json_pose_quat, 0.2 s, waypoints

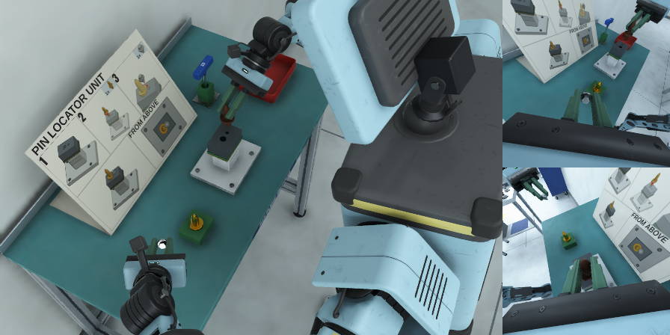R 466 -106 1042, 23 75 -61, 95 -30 0, 17. L 439 258 1032, 37 -73 -57, -89 -45 -1, 21. Base. Camera 87 589 2023, 22 -49 -84, -91 -41 0
{"right": {"position": [0.466, -0.106, 1.042], "rotation": [0.261, -0.724, -0.532, -0.353], "gripper": 0.017}, "left": {"position": [0.439, 0.258, 1.032], "rotation": [0.241, 0.753, -0.465, 0.397], "gripper": 0.021}, "base": [0.000, 0.000, 0.000]}

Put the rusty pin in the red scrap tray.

{"right": {"position": [0.467, -0.159, 1.037], "rotation": [0.240, -0.739, -0.542, -0.320], "gripper": 0.000}, "left": {"position": [0.439, 0.257, 1.032], "gripper": 0.000}}
